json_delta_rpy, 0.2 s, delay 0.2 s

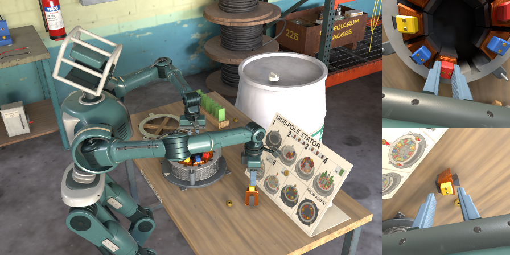R 607 -251 123, 0 -1 -100, -22 -98 1, 39. L 422 86 99, 0 0 -100, -98 18 0, 20. Base. Camera 279 -1450 1130, 7 85 -53, 99 -12 -5

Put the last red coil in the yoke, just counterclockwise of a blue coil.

{"left": {"position": {"x": -0.2, "y": -0.1, "z": -0.5}, "grip": 0.00}}
